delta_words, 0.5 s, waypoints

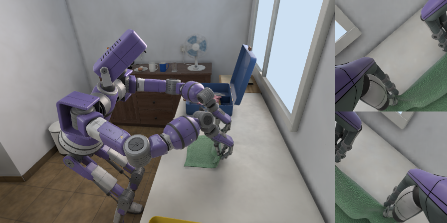R 206 630 687, -6 100 1, 100 6 -6, 0, tips 16 35 125, 22 51 126, 1 51 125, -12 47 121. L 242 629 846, -6 100 1, -93 -6 37, 0, tips 14 -38 125, 22 -52 126, 3 -51 125, -12 -47 122. Base. Camera 690, -4 49 87, 100 7 0

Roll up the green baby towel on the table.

R right 38 down 33 near 9 tipleft 1 close 1t504539479i497476488m503490494 L right 39 down 33 near 8 tipleft 2t506462480i496524488m502510495r500500500 B500500500
